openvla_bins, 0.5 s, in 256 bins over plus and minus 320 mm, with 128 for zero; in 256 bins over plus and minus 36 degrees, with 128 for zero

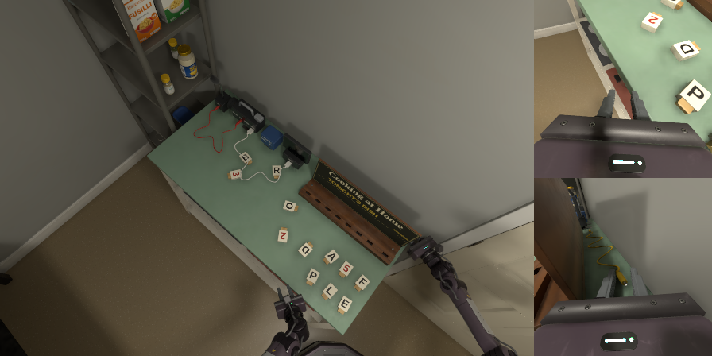R 605 227 1414, -47 -70 54, 88 -42 22, 27. L 69 453 1315, -19 -35 92, 96 -27 10, 28. Base. Camera 1389, 2 -41 -91

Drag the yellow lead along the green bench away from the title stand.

127 128 132 128 128 128 0 128 128 128 128 128 128 69 128 128 128
